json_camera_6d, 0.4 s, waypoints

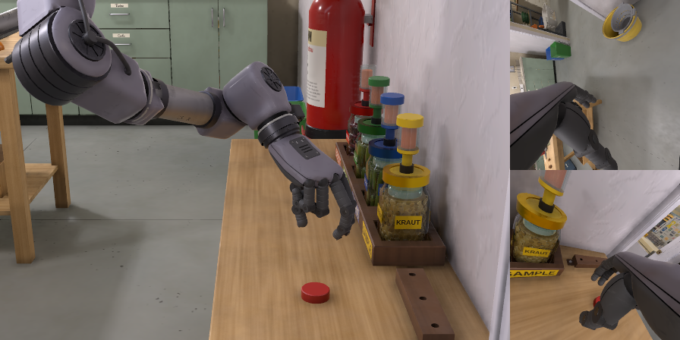R 100 80 1068, 6 96 27, 73 14 -67, 58, tips 15 10 124, 24 83 125, 5 84 125, -11 40 66, -27 37 59. L -558 -258 1751, -68 69 27, -46 -11 -88, 96, tips 15 12 123, 26 -105 124, 5 -106 125, -16 -106 122, -40 -102 103. Base. Camera 507, 0 -95 -33
{"right": {"position": [0.100, 0.080, 1.068], "rotation": [0.678, -0.243, 0.694, 0.733, 0.141, -0.666], "gripper": 0.058, "thumb": [0.015, 0.010, 0.124], "index": [0.024, 0.083, 0.125], "middle": [0.005, 0.084, 0.125], "ring": [-0.011, 0.040, 0.066], "little": [-0.027, 0.037, 0.059]}, "left": {"position": [-0.558, -0.258, 1.751], "rotation": [0.580, 0.718, -0.385, -0.455, -0.106, -0.884], "gripper": 0.096, "thumb": [0.015, 0.012, 0.123], "index": [0.026, -0.105, 0.124], "middle": [0.005, -0.106, 0.125], "ring": [-0.016, -0.106, 0.122], "little": [-0.040, -0.102, 0.103]}, "base": [0.000, 0.000, 0.000]}

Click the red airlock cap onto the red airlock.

{"right": {"position": [0.087, 0.138, 1.015], "rotation": [0.647, -0.250, 0.720, 0.762, 0.205, -0.614], "gripper": 0.058, "thumb": [0.015, 0.010, 0.125], "index": [0.024, 0.084, 0.125], "middle": [0.005, 0.084, 0.125], "ring": [-0.012, 0.040, 0.065], "little": [-0.027, 0.037, 0.059]}, "left": {"position": [-0.559, -0.258, 1.751], "rotation": [0.578, 0.720, -0.383, -0.455, -0.105, -0.884], "gripper": 0.096, "thumb": [0.015, 0.012, 0.123], "index": [0.026, -0.105, 0.124], "middle": [0.005, -0.106, 0.125], "ring": [-0.016, -0.106, 0.122], "little": [-0.040, -0.102, 0.103]}, "base": [0.000, 0.000, 0.000]}
